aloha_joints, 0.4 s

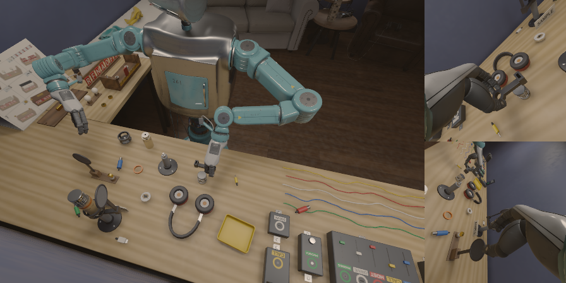R joints 40 70 -15 118 92 -62 -35, 489 -295 251, 39 3 -92, 43 88 21, 46, tips 15 16 124, 21 77 126, 4 78 126. L joints 84 57 -90 132 40 -78 81, 451 200 113, -1 0 -100, -100 1 1, 24, tips 16 -25 125, 21 -64 125, 4 -65 125. Torso joints 283. Base. Camera 834 302 823, -58 -15 -80, -26 97 0
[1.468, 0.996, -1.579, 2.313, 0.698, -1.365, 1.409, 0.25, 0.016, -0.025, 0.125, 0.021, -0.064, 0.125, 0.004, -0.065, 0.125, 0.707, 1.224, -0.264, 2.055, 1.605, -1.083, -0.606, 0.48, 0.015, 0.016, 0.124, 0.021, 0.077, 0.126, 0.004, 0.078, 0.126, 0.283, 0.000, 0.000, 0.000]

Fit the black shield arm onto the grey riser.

[1.549, 0.780, -1.595, 2.238, 0.891, -1.111, 0.969, 0.10, 0.017, -0.042, 0.121, 0.020, -0.054, 0.122, 0.004, -0.060, 0.124, 0.704, 1.225, -0.264, 2.054, 1.606, -1.080, -0.609, 0.48, 0.015, 0.016, 0.124, 0.021, 0.077, 0.126, 0.004, 0.078, 0.126, 0.284, 0.000, 0.000, 0.000]
